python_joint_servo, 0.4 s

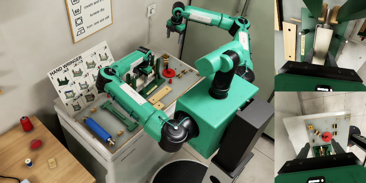R joints 102 56 -89 95 -83 99 -58, 605 -360 241, 1 0 -100, -99 -12 -1, 76. L joints 98 6 -107 83 -81 74 -8, 586 -71 79, 0 -1 -100, 99 12 0, 43. Torso joints 627. Camera -268 775 1267, 49 -46 -74, -67 -74 2
right.servo_j([1.774, 0.985, -1.555, 1.654, -1.447, 1.736, -1.010])
right.gripper.move(0.076)
left.servo_j([1.702, 0.105, -1.869, 1.454, -1.409, 1.294, -0.144])
left.gripper.move(0.043)
torso.move(0.627)

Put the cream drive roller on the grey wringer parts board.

right.servo_j([1.776, 0.986, -1.555, 1.657, -1.446, 1.737, -1.009])
left.servo_j([1.806, 0.119, -1.811, 1.462, -1.319, 1.379, -0.160])
left.gripper.move(0.033)
